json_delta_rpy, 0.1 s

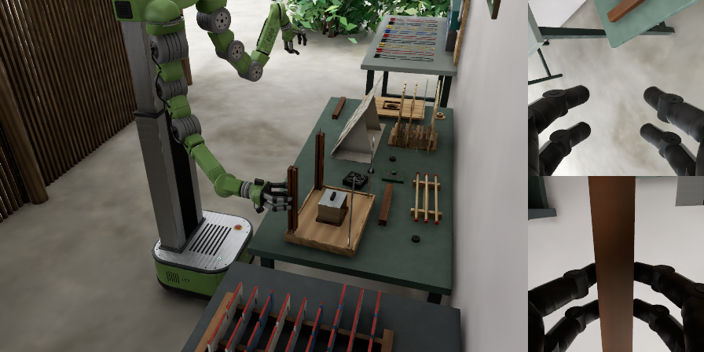R 603 -414 175, 100 -7 0, 7 100 1, 20, tips 18 -18 145, 18 18 145, -18 19 146, -18 -17 146. L 328 666 354, 27 51 -82, -39 -72 -57, 46, tips 19 31 147, 18 -31 147, -18 -31 147, -18 31 147. Base. Camera 965 -1645 1085, -29 79 -54, 94 33 -4

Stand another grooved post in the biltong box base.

{"right": {"position": {"x": -0.5, "y": -0.2, "z": -5.2}, "grip": 0.04}, "left": {"grip": 0.37}}
